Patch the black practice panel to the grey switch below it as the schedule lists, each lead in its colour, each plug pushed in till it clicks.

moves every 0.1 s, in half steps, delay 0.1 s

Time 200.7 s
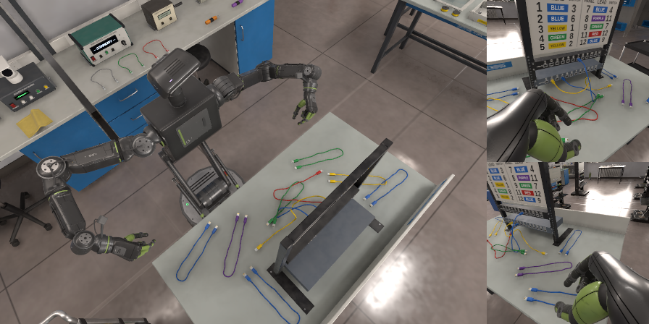C560 R395759315539576551579500439014t515527624i515568626m506543574r490541566l479539560e316711366 L550758454445576466449501586014t515473624i515433626m507457575r490459566l478461560e513758533

L504502515502496500500
hold
L500500502
L500498500502500500500
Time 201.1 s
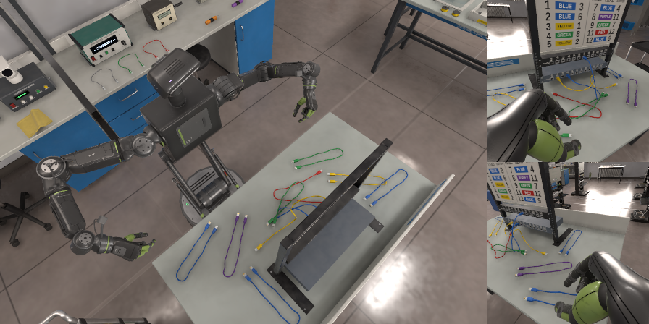C560 R395759315539576551579500439014t515527624i515568626m506543574r490541566l479539560e316711366 L551759457446577466447501585014t515473624i515433626m507457575r490459566l478461560e512759533

hold
hold
L500500500
R502498500
R508498501500498502500
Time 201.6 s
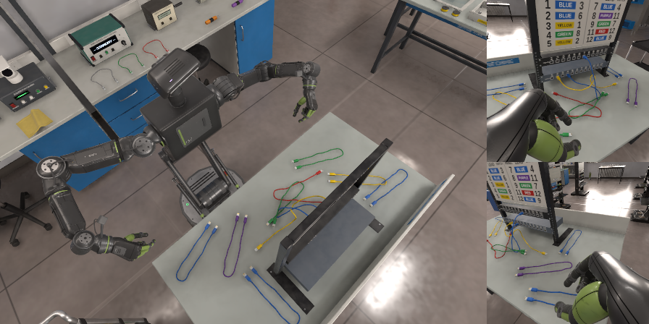C560 R395759315539576551579500439014t515527624i515568626m506543574r490541566l479539560e316711366 L551759457446577466447500585014t515473624i515433626m507457575r490459566l478461560e512758533

R514496504500494502500
R519496505500490502500
R527494506498488502500e511504479
R531494509497486504500e516498476
